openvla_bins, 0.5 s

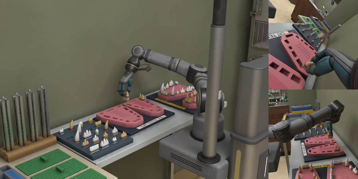R -43 23 1981, -1 94 34, -67 25 -70, 10, tips 13 27 105, 18 50 105, 3 50 106. Base. Camera 1605, 0 -94 -34

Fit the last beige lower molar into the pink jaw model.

133 134 137 127 117 125 0 128 128 128 128 128 128 128 128 128 128 128 128
